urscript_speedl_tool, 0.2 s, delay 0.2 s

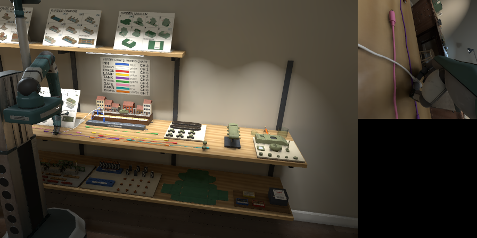R -865 825 1809, -30 94 -16, 49 1 -87, 1, tips 17 34 105, 18 58 107, 6 44 69. Base. Camera 822, 1 35 94, 100 -4 0

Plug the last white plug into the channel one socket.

speedl(in_tool([-0.017, -0.001, -0.045, 0.03, -0.01, -0.01]), a=5)
rq_move(255)
set_thumb([0.000, 0.012, -0.005])
set_index([0.002, -0.013, -0.005])
set_middle([0.000, 0.000, -0.005])
set_base([0.000, 0.000, 0.00])
